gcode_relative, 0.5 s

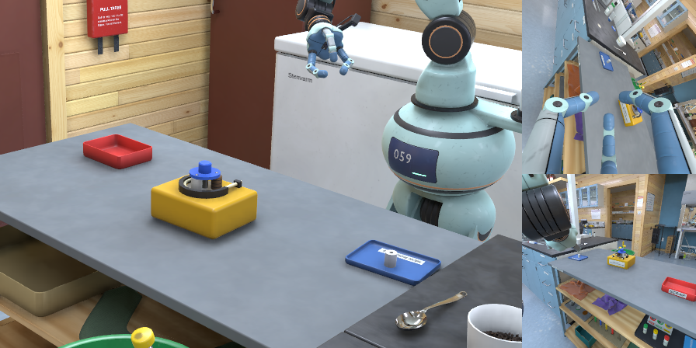R 278 -117 248, 53 76 -37, 84 -43 33, 35, tips 0 -25 147, 22 13 146, -22 12 146. Base. Camera 1749 1133 680, -66 -66 -35, -72 69 5

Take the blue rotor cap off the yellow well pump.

G91 G1 X0.0 Y0.0 Z0.0 A0.0 B0.0 C0.0 S35.1
M100 (base) 57.0 -73.2 3.2
